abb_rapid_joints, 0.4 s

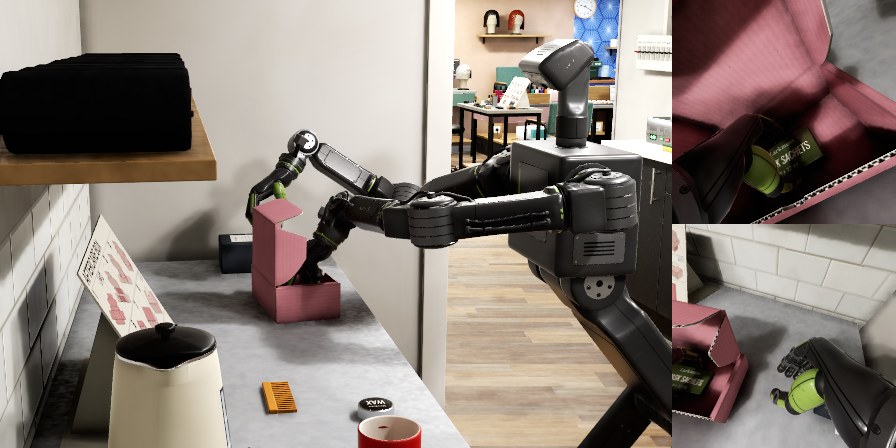R joints 58 40 -14 70 64 -89 14, 605 -349 142, -6 46 -88, 100 0 -7, 26, tips 15 27 124, 21 67 126, 4 68 126, -12 68 121, -28 70 109. L joints 83 -8 -92 62 47 -80 85, 571 -121 18, 0 -1 -100, -99 -15 0, 51, tips 15 -15 124, 21 -80 125, 4 -81 125, -12 -81 121, -28 -78 109. Torso joints 398. Base. Camera 815 1769 576, -17 -97 -20, -99 17 0
T_ROB_R: MoveAbsJ [58.5,40.5,-13.9,69.8,64.2,-88.8,13.6], vmax, fine, tool0;
T_ROB_R: g_MoveTo 25.8;
T_ROB_R: Set_thumb [15.3,26.7,124.4];
T_ROB_R: Set_index [20.9,67.3,125.5];
T_ROB_R: Set_middle [3.8,67.7,125.6];
T_ROB_R: Set_ring [-12.0,68.1,121.3];
T_ROB_R: Set_little [-27.6,69.8,109.4];
T_ROB_L: MoveAbsJ [83.2,-8.4,-92.2,62.5,47.4,-79.8,84.8], vmax, fine, tool0;
T_ROB_L: g_MoveTo 51.0;
T_ROB_L: Set_thumb [15.0,-14.7,124.2];
T_ROB_L: Set_index [21.3,-80.5,125.2];
T_ROB_L: Set_middle [3.9,-80.9,125.1];
T_ROB_L: Set_ring [-12.3,-81.0,121.4];
T_ROB_L: Set_little [-28.0,-77.5,109.1];
Set_torso [397.9];
Set_base [0.0,0.0,0.0];

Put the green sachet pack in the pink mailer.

T_ROB_R: g_MoveTo 26.0;
T_ROB_R: Set_thumb [15.4,25.9,124.4];
T_ROB_R: Set_index [20.9,66.8,124.8];
T_ROB_R: Set_middle [3.8,68.0,125.4];
T_ROB_R: Set_ring [-12.0,68.0,121.4];
T_ROB_L: MoveAbsJ [83.1,-8.1,-92.2,63.0,47.4,-79.9,84.9], vmax, fine, tool0;
T_ROB_L: g_MoveTo 53.5;
T_ROB_L: Set_thumb [15.1,-12.4,124.3];
T_ROB_L: Set_index [21.1,-82.6,125.2];
T_ROB_L: Set_middle [4.3,-83.1,125.4];
T_ROB_L: Set_ring [-12.4,-83.2,121.4];
T_ROB_L: Set_little [-28.0,-79.5,109.1];
